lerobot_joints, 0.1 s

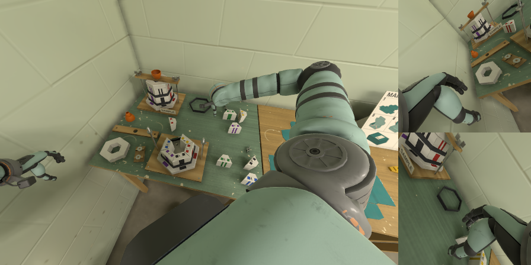R joints 63 81 -82 108 63 -76 111, 484 -410 143, -5 -10 -99, 86 -51 0, 55, tips 12 5 104, 18 73 105, 3 73 105. L joints 30 57 -23 113 76 -84 47, 487 259 192, 0 0 -100, -94 34 0, 50, tips 13 -8 105, 17 -71 106, 4 -71 105. Torso joints 303. Base. Head -33 50. Camera 92 -42 643, 49 -35 -80, -54 -84 4
{"right_j1.pos": 62.7, "right_j2.pos": 80.7, "right_j3.pos": -81.6, "right_j4.pos": 107.6, "right_j5.pos": 62.9, "right_j6.pos": -75.6, "right_j7.pos": 111.0, "right_grip.pos": 69, "right_thumb_x.pos": 12.2, "right_thumb_y.pos": 5.2, "right_thumb_z.pos": 104.4, "right_index_x.pos": 17.8, "right_index_y.pos": 73.2, "right_index_z.pos": 105.2, "right_middle_x.pos": 3.1, "right_middle_y.pos": 73.0, "right_middle_z.pos": 105.1, "left_j1.pos": 30.1, "left_j2.pos": 57.0, "left_j3.pos": -22.6, "left_j4.pos": 113.5, "left_j5.pos": 76.0, "left_j6.pos": -84.4, "left_j7.pos": 47.4, "left_grip.pos": 62, "left_thumb_x.pos": 12.7, "left_thumb_y.pos": -7.7, "left_thumb_z.pos": 104.5, "left_index_x.pos": 17.3, "left_index_y.pos": -70.8, "left_index_z.pos": 105.5, "left_middle_x.pos": 3.7, "left_middle_y.pos": -70.6, "left_middle_z.pos": 105.3, "t1.pos": 302.7, "forward.pos": 0.0, "left.pos": 0.0, "turn_left.pos": 0.0, "pan.pos": -32.5, "tilt.pos": 49.8}

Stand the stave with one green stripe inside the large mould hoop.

{"right_j1.pos": 59.3, "right_j2.pos": 85.5, "right_j3.pos": -80.3, "right_j4.pos": 101.2, "right_j5.pos": 62.3, "right_j6.pos": -63.9, "right_j7.pos": 103.8, "right_grip.pos": 69, "right_thumb_x.pos": 12.3, "right_thumb_y.pos": 4.4, "right_thumb_z.pos": 104.4, "right_index_x.pos": 17.8, "right_index_y.pos": 73.4, "right_index_z.pos": 105.2, "right_middle_x.pos": 3.1, "right_middle_y.pos": 72.6, "right_middle_z.pos": 105.0, "left_j1.pos": 30.2, "left_j2.pos": 57.0, "left_j3.pos": -22.6, "left_j4.pos": 113.4, "left_j5.pos": 76.0, "left_j6.pos": -84.5, "left_j7.pos": 47.5, "left_grip.pos": 63, "left_thumb_x.pos": 12.3, "left_thumb_y.pos": -7.1, "left_thumb_z.pos": 104.5, "left_index_x.pos": 17.3, "left_index_y.pos": -71.0, "left_index_z.pos": 105.5, "left_middle_x.pos": 3.7, "left_middle_y.pos": -71.0, "left_middle_z.pos": 105.3, "t1.pos": 302.7, "forward.pos": 0.0, "left.pos": 0.0, "turn_left.pos": 0.0, "pan.pos": -32.5, "tilt.pos": 49.8}
